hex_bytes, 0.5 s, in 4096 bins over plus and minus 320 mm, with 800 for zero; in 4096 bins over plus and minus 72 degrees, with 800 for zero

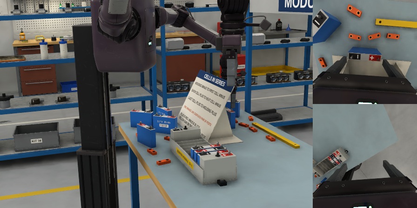R 204 221 1161, 0 100 0, -22 0 -98, 110. L 339 520 2055, 0 100 -1, 26 -1 -96, 110. Base. Camera 638, -1 24 97, 100 3 0

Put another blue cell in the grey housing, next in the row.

8027FF8018008008000008018008718078077F9000800800800
